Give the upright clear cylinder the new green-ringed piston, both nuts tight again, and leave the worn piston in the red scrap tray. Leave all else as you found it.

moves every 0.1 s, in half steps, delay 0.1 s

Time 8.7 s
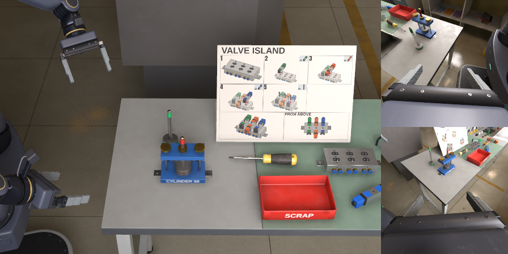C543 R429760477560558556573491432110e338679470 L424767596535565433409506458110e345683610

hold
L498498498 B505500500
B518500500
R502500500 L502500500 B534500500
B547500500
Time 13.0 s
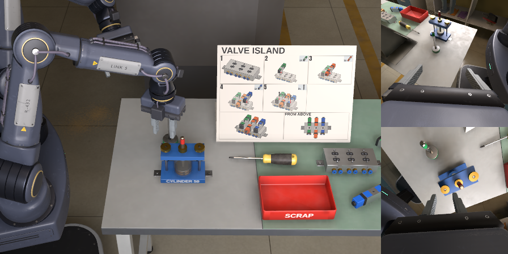C543 R483769533500600500593500464040e411684516 L451767603535565433409506458110e372683617

R498498496
hold
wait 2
R500510498
R500526498
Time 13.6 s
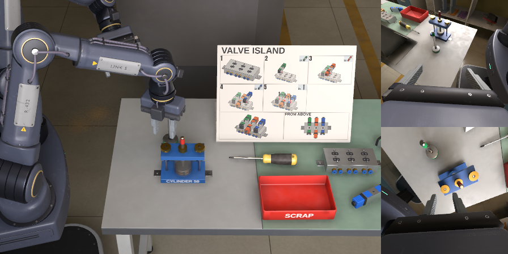C543 R483769533500600500593500464040e411684516 L451767603535565433409506458110e372683617

R500542498
R500550500e510518532
R500548498e510520532
R500542498
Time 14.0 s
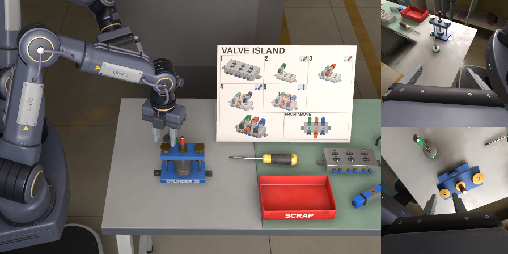C543 R483780533500600500593500464040e414687521 L451767603535565433409506458110e372683617

R498528498
R498518498502502500460
hold
R500502498500500500500
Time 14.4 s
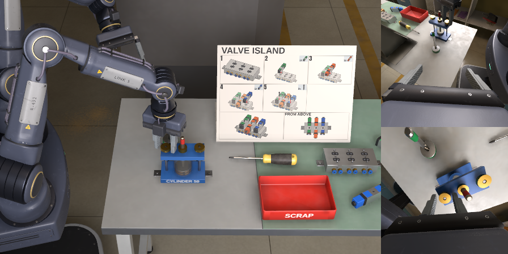C543 R483784533500600500593501463039e415688523 L451767603535565433409506458110e372683617

hold
hold
hold
R498498498500492498500
R498498498500450498500e498500502
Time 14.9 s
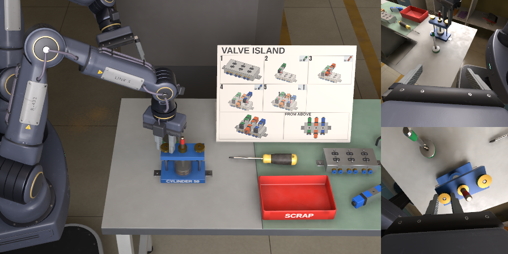C543 R483784533500600500593500464028e415688523 L451767603535565433409506458110e372683617

R498498498500406500500e500500502
R498498500500382500500e500502502
R498498500500378500500e500500502
R498498500500376500500e502500500
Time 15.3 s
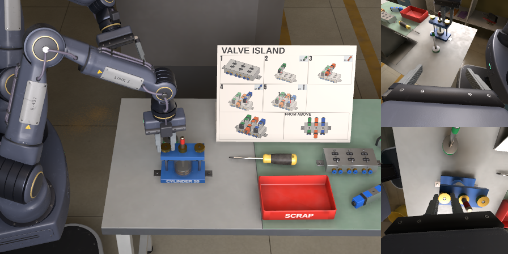C543 R483784533500600500596500529028e415688523 L451767603535565433409506458110e372683617

R498498500500378500500e502500498
R498498498500376500500e502500498
R498498498500376500500e500502502
R498498498500376500500e502502504
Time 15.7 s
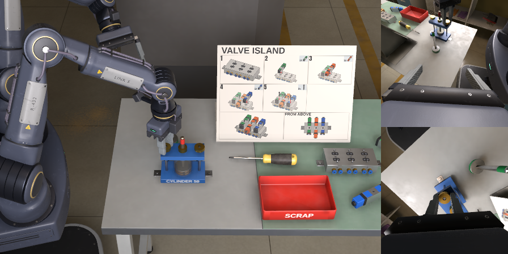C543 R483784533500600500529500596028e415688523 L451767603535565433409506458110e372683617

R498498498500374500500e502500500
R498498498500376500500e502502502
R498498498500376500500e502502502
R498498498500378500500e502500500
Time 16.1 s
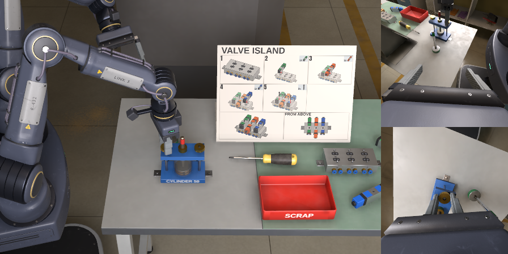C543 R483784533500600500454500589028e415688523 L451767603535565433409506458110e372683617

R498498498500376500500e504498496
R498498498500376500500e502502500
R498498498500374500500e502502500
R498498498500376500500e502500498
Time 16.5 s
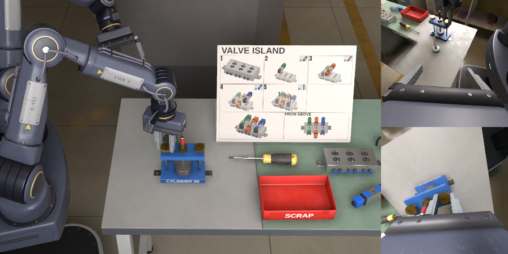C543 R483784533500600500402500520028e415688523 L451767603535565433409506458110e372683617

R498498498500378500500e502500502
R498498498500376500500e500500502
R498498498500376500500e502500498
R498498498500376500500
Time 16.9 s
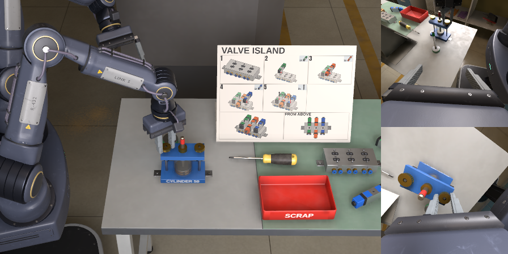C543 R483784533500600500423500437028e415688523 L451767603535565433409506458110e372683617

R498498498500378500500
R498498498500382500500
R498498498500388500510
R498498498500424500509e520490460
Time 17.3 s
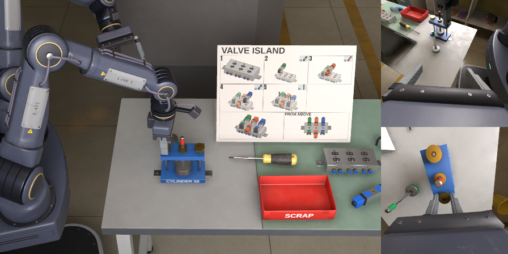C543 R483784533500600500498500400028e418685515 L451767603535565433409506458110e372683617

hold
hold
R498498500502500500500
hold
